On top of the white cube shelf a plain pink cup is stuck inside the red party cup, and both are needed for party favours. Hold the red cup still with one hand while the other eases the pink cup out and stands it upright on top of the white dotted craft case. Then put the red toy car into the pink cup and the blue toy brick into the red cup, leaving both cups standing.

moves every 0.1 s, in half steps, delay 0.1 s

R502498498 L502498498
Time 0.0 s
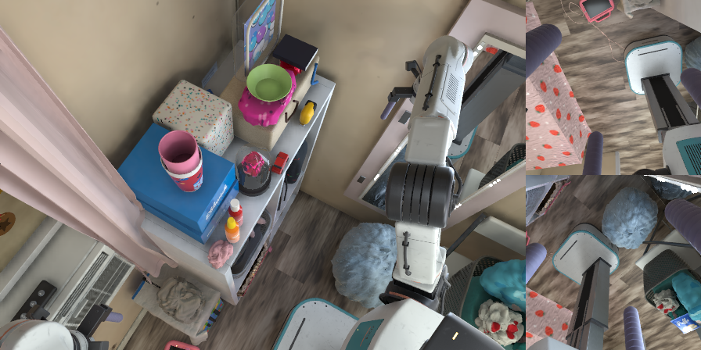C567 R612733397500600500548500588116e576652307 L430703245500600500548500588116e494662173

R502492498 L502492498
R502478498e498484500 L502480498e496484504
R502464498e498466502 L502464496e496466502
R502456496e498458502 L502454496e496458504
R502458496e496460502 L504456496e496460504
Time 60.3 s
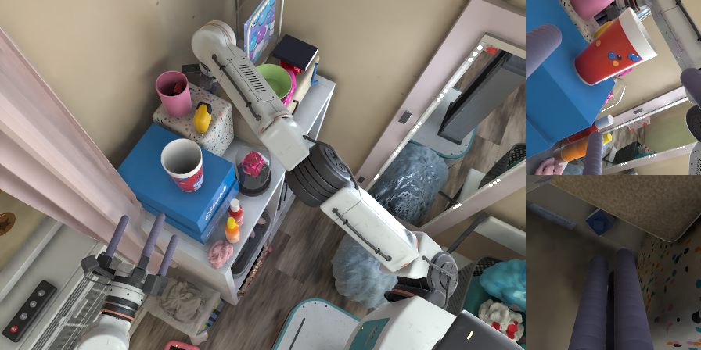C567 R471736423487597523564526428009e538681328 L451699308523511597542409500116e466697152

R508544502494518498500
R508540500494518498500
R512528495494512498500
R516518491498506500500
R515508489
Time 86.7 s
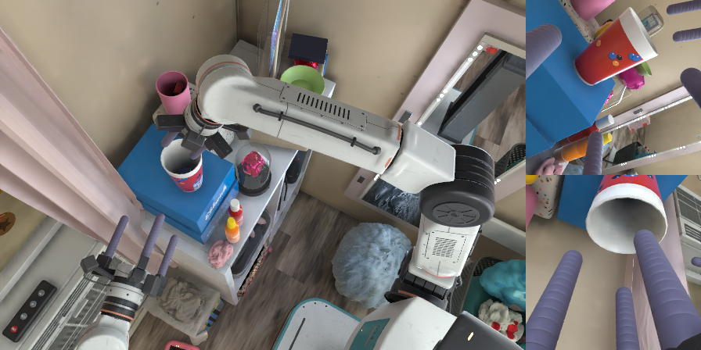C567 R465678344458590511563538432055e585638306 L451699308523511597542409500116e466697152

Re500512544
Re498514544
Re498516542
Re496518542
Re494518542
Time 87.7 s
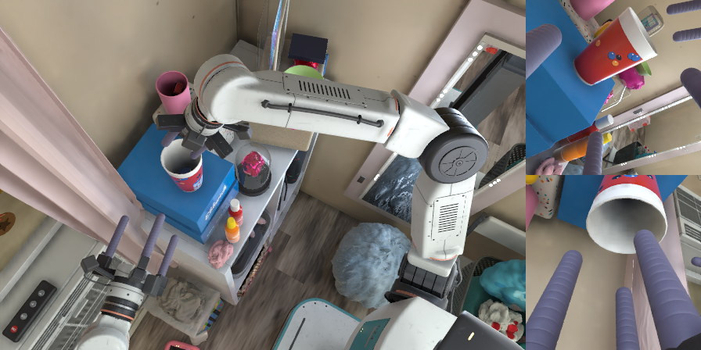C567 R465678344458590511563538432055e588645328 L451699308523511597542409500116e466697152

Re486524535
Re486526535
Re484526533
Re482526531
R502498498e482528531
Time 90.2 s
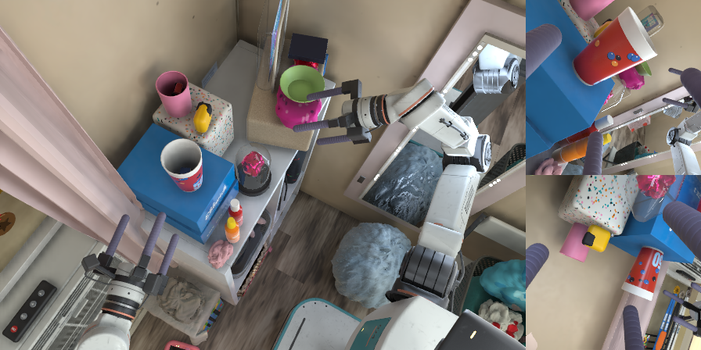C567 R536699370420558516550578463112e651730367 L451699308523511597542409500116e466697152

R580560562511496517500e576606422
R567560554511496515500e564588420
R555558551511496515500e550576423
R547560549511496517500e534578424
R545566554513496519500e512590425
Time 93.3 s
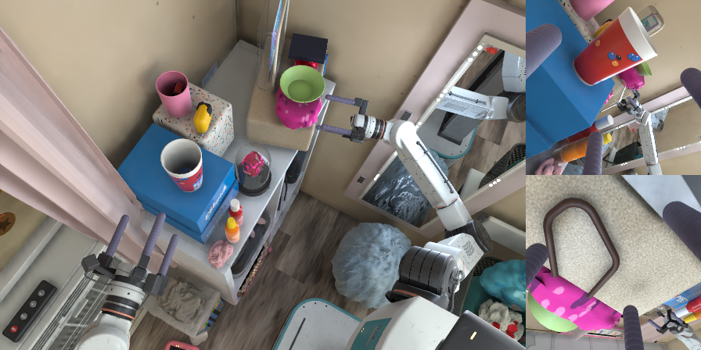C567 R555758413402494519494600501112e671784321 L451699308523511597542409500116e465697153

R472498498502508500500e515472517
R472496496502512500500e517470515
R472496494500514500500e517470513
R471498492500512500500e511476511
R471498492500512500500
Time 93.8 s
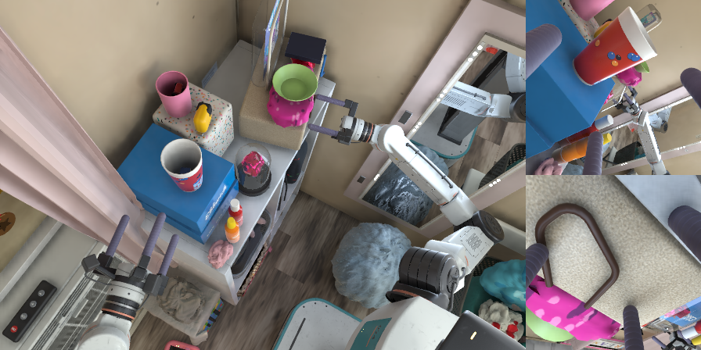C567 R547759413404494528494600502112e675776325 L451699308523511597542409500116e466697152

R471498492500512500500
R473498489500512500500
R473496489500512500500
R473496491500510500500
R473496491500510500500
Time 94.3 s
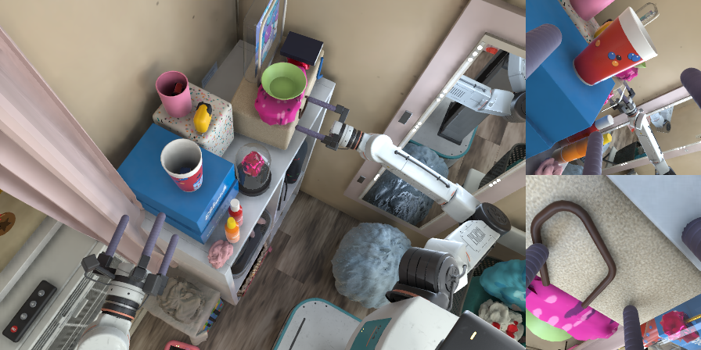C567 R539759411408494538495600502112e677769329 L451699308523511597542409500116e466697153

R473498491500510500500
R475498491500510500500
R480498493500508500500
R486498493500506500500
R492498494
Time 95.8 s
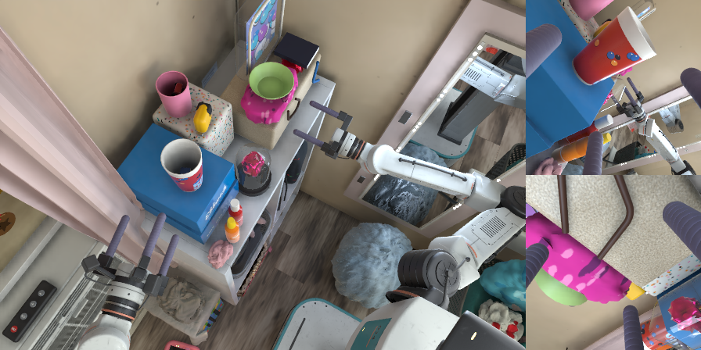C567 R539746400411497546497600501112e685746332 L452699308524511597542409500116e466697152

R496426456498494496500e510426501
R486424457498494496500e501426510
R478424457500494496500e493432518
R470424460500494496500e485438525 Le500498502
R460426462498494496500e478444533
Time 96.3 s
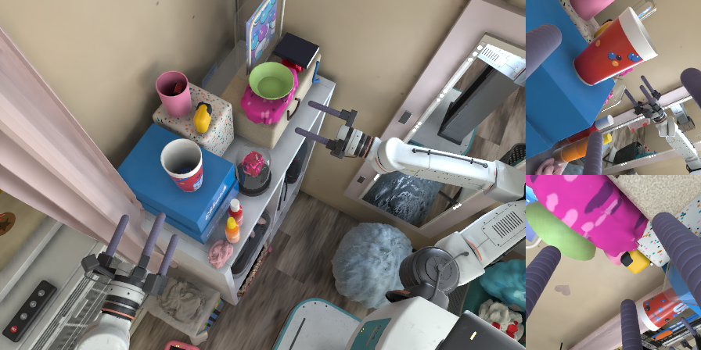C567 R535726389409502541503600500092e687725333 L451699308524511597542409500116e465697153

R452428463498494496500e464456544
R440430465498494496500e455472559
R432432470498494494500e440492573
R426440472498494494500e427512584
R423450476498492494500
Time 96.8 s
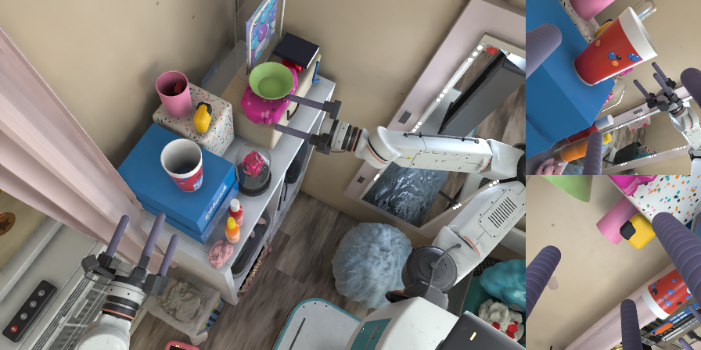C567 R518708380407509536509600497092e677714346 L451699308523511597542409500116e466697153

R423458482500492494500
R421472488498494494500
R420482495498494496500
R416492501498492494500
R410506507498492494500
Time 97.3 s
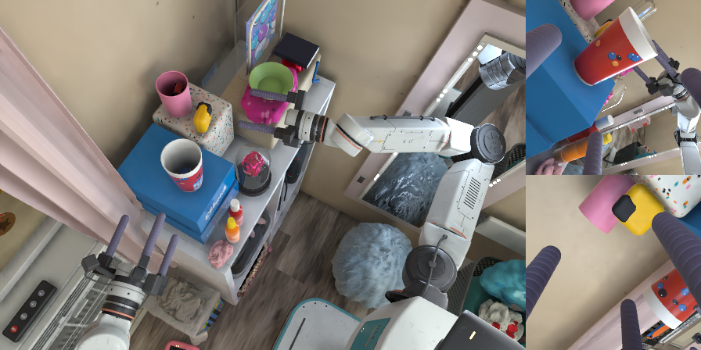C567 R496700378406516529515599496092e652720367 L451699308523511597542409500116e466697152

R414516509498492494500e404520537 Le498502504
R436518510500494494500
R464510506
R488504501500500500500
hold
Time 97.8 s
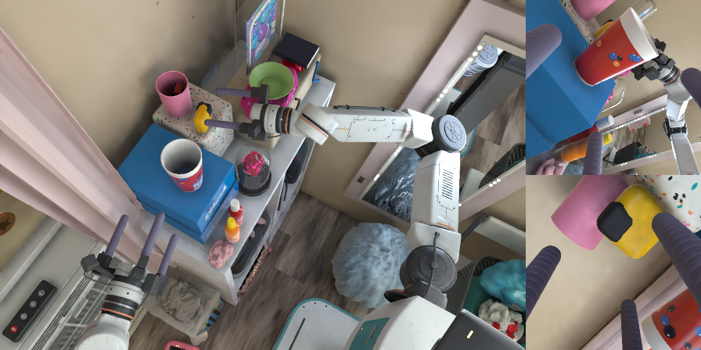C567 R477705380405521523520598495092e630725376 L451699308523511597542409500116e466697152

hold
hold
hold
hold
R502498498
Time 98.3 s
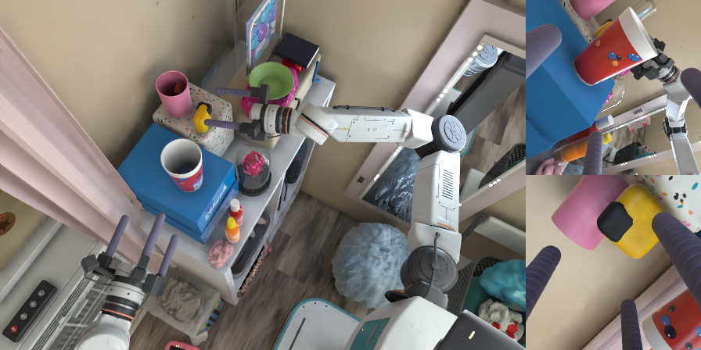C567 R478704380405521523520598495092e630725376 L451699308523511597542409500116e466697152

R504498498
hold
hold
hold
R476508503
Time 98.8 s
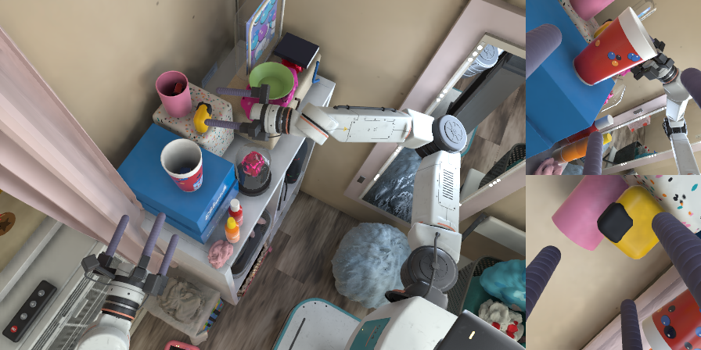C567 R478705380405521523520598495092e630725376 L451699308523511597542409500116e466697152

R454516509
R450516509
R462512506
R478504503
R488500501
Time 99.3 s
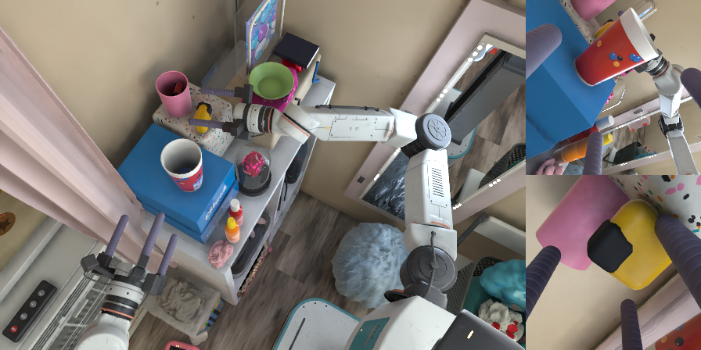C567 R467709383405521523520598495092e621727377 L451699308523511597542409500116e466697152

hold
hold
hold
R500498498500500500471
hold
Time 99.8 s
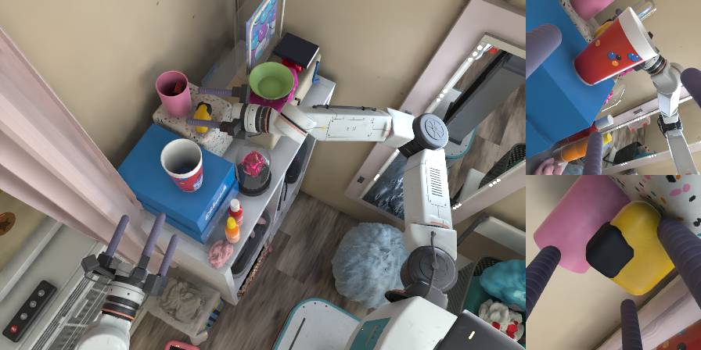C567 R466709383405521523520598495092e619727378 L451699308523511597542409500116e466697152

hold
hold
hold
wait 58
R506494496
R520476493
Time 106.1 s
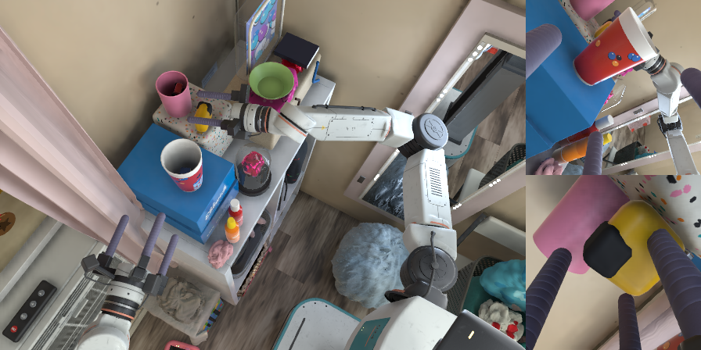C567 R466709383405521523520598495073e619727378 L451699308523511597542409500116e466697152

R539456486
R563452480500502500500
R585454479500506500500
R599464482500506500500
R607476488500506500500
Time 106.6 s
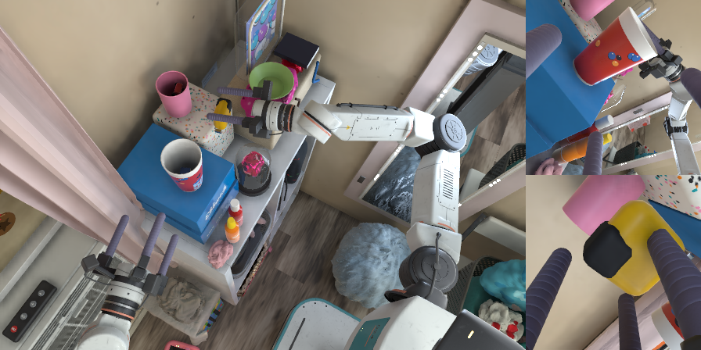C567 R482699380406521526520598494073e630724376 L451699308524511597542409500116e466697152

R608492500500506500500
R605502508500504498500
R597514515500504498500e601486440
R593522521500504500500e600488432
R592528527500504500500e592492427
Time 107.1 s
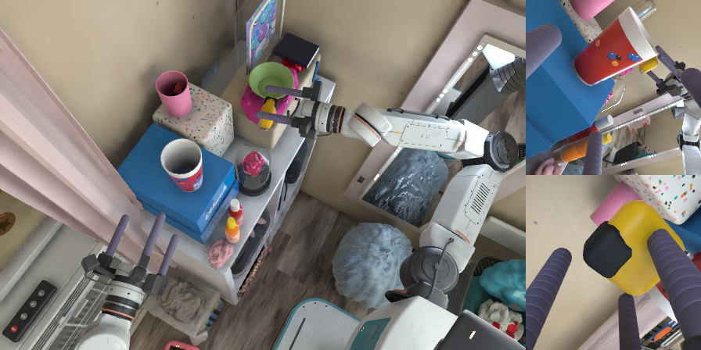C567 R510699382407521531520598493073e659720363 L451699308524511597542409500116e466697152

R592534533500506500500
R590546539500506498500
R587554543500506500500
R579562548500506500500
R571568552
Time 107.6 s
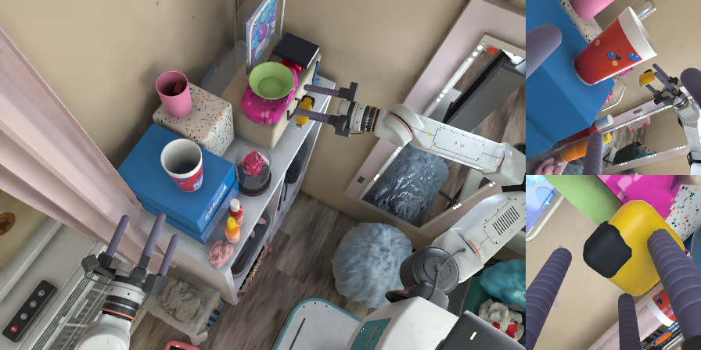C567 R535712393409520536519598492073e682720340 L451699308524511597542409500116e466697152

R563572555500506498500
R553580557500506498500e515516475
R539584556500506500500
R525588555500506500500
R511586551500506500500
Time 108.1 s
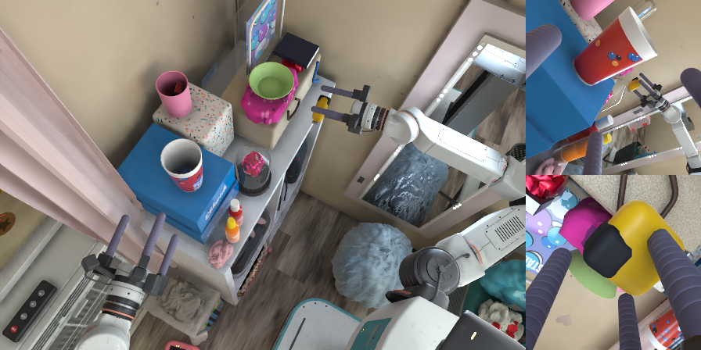C567 R549735409411520540518598491073e689727330 L451699308523511597542409500116e466697153

R497580546500506498500e484510529
R488568537e476496537
R481552527500502500500
R481540519500502500500
R485526511
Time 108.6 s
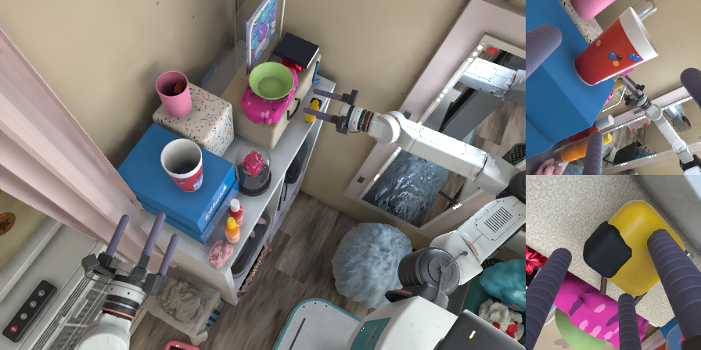C567 R546754421412521543518598491073e684732338 L451699308523511597542409500116e466697152

R490518503
R496510500
R500504500500500500518
hold
hold
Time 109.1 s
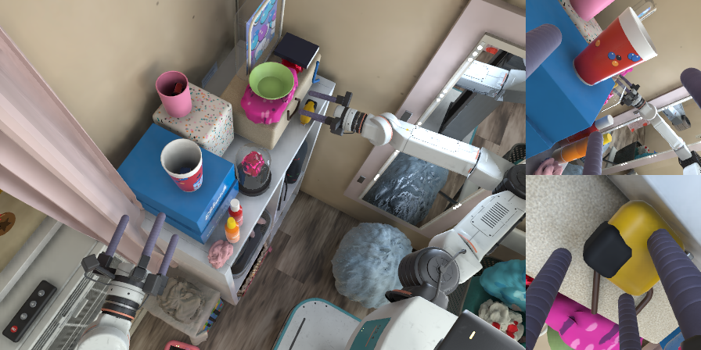C567 R544759422412521544519598490073e681731342 L451699308523511597542409500116e466697152

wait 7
R502496496
hold
R502496496
hold
hold
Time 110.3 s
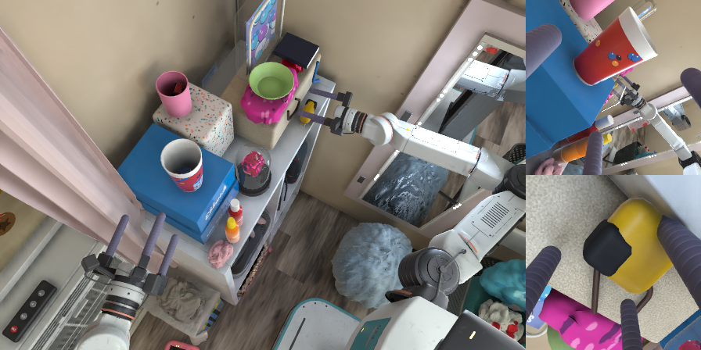C567 R544759422412521544519598490091e681731341 L451699308523511597542409500116e466697152

R521492489
R539484478
R546476469
R548472463502500500525
R552466459e529516440
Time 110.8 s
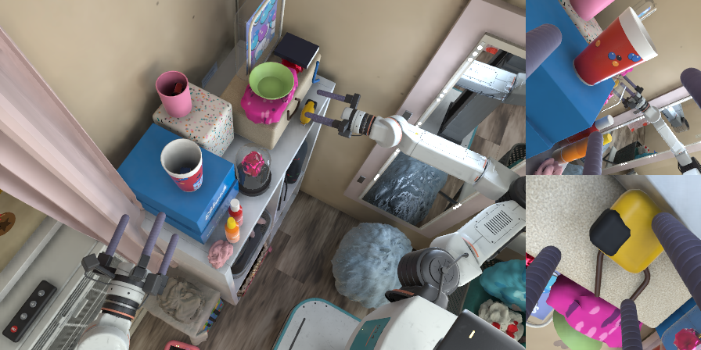C567 R550756418413521544519598490091e686736333 L451699308524511597542409500116e466697152

R552460455e528512436
R551458453e524516435
R548460457e521516439
R536468468e514512455
R523480479e507510474
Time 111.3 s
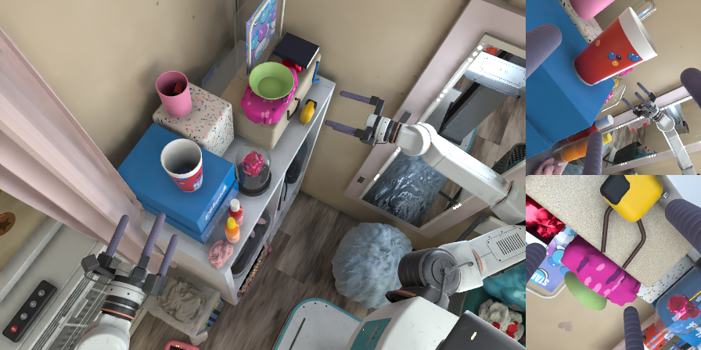C567 R564746407413521544519598491116e694740315 L451699308524511597542409500116e466697153

R511490487e503502488
Re500502498
hold
hold
R502496498
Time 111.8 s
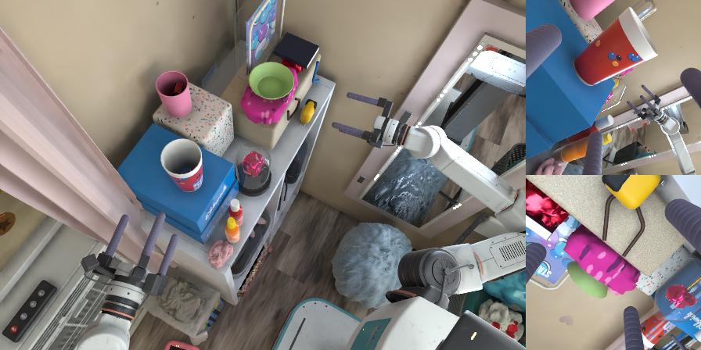C567 R567744404413521544519598491116e695742310 L451699308524511597542409500116e466697153

hold
hold
hold
hold
hold
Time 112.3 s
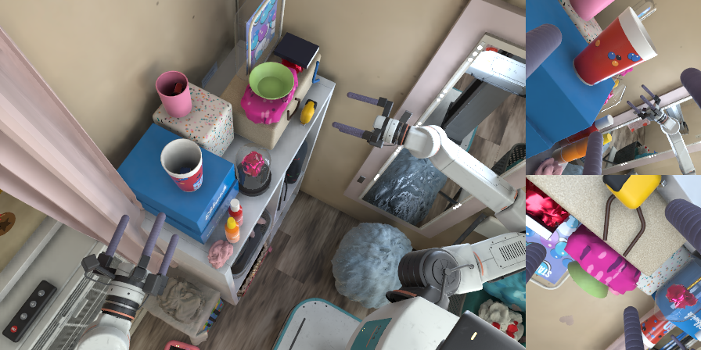C567 R567744404413521544519598491116e695742310 L451699308523511597542409500116e466697153

hold
hold
hold
hold
hold
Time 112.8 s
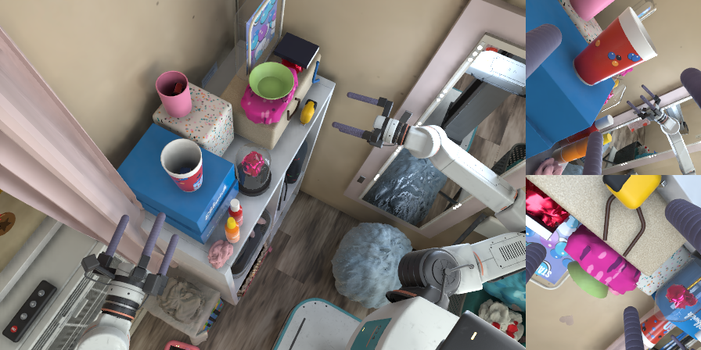C567 R567744404413521544519598491116e695742310 L451699308523511597542409500116e466697153

done
